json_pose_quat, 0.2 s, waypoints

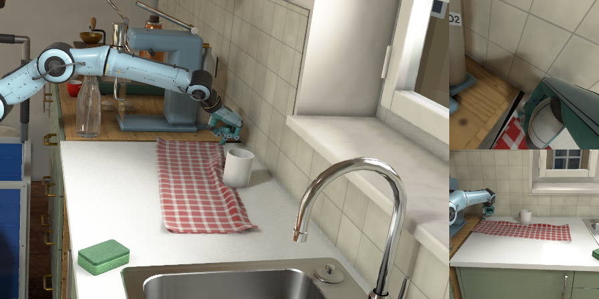R 334 912 16, -21 2 -98, -15 99 5, 0, tips 25 53 96, 20 58 149, 8 52 88, -12 48 78, -26 46 71. Camera 2249 284 711, -89 30 -34, 28 95 11
{"arm": {"position": [0.334, 0.912, 0.016], "rotation": [0.107, 0.079, -0.991, -0.018], "gripper": 0.000, "thumb": [0.025, 0.053, 0.096], "index": [0.020, 0.058, 0.149], "middle": [0.008, 0.052, 0.088], "ring": [-0.012, 0.048, 0.078], "little": [-0.026, 0.046, 0.071]}}

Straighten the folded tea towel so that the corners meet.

{"arm": {"position": [0.329, 0.910, 0.019], "rotation": [0.120, 0.078, -0.990, -0.017], "index": [0.020, 0.059, 0.149], "little": [-0.027, 0.046, 0.071]}}
